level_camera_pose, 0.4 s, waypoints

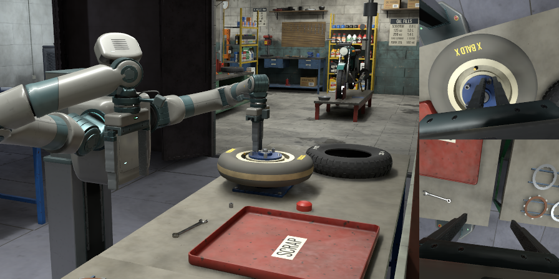R -199 343 1211, 0 100 0, -40 0 -92, 128. L 193 439 1989, 0 100 0, 50 0 87, 22. Base. Camera 1354, 0 20 98, 100 0 0
R450586553500600500460500408128 L548610747500600500550500587022 B500500500

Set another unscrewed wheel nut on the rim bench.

L548610747500600500600500501022
